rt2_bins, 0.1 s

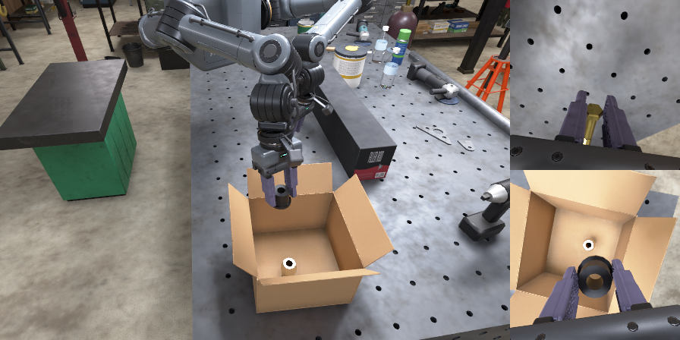R 724 -278 312, 24 -2 -97, -9 -100 0, 44. L 425 29 192, -17 -4 -99, 21 -98 0, 23. Base. Camera 1078 -604 811, -60 44 -67, 58 81 0

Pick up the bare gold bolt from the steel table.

0 128 128 128 128 128 128 147 128 128 128 128 128 128 255 129 134 135
